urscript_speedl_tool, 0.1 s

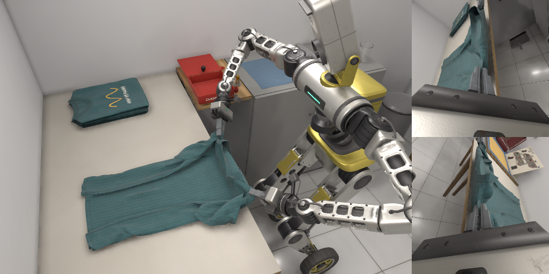R 50 889 980, -10 43 -90, -52 -79 -32, 4. L 156 888 679, -65 42 64, 60 80 7, 4. Base. Camera 1748, -1 68 73, 100 1 0

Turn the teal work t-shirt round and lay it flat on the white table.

speedl(in_tool([-0.010, -0.049, 0.012, 0.09, 0.35, -0.55]), a=5) # right
rq_move(255) # right
speedl(in_tool([-0.008, 0.053, 0.013, -0.15, 0.35, 0.56]), a=5) # left
rq_move(247) # left
set_base([0.000, 0.000, 0.00])
